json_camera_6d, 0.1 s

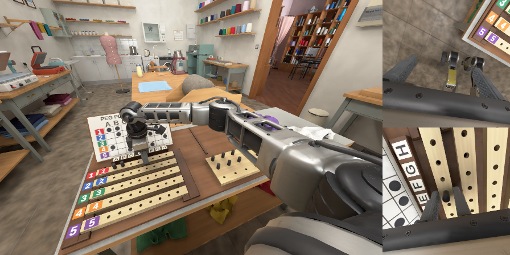R -192 126 532, 0 84 55, 36 51 -78, 28. L -357 206 151, 0 84 55, 81 -32 49, 110. Base. Head -36 33. Camera 438, 0 -84 -55
{"right": {"position": [-0.192, 0.126, 0.532], "rotation": [0.934, -0.196, 0.299, 0.358, 0.509, -0.783], "gripper": 0.028}, "left": {"position": [-0.357, 0.206, 0.151], "rotation": [-0.588, -0.441, 0.677, 0.809, -0.321, 0.493], "gripper": 0.110}, "base": [0.000, 0.000, 0.000], "head": [-0.628, 0.577]}

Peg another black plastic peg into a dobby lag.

{"right": {"position": [-0.190, 0.112, 0.523], "rotation": [0.934, -0.196, 0.299, 0.357, 0.509, -0.783], "gripper": 0.028}, "left": {"position": [-0.357, 0.206, 0.151], "rotation": [-0.588, -0.441, 0.678, 0.809, -0.321, 0.493], "gripper": 0.110}, "base": [0.000, 0.000, 0.000], "head": [-0.628, 0.577]}
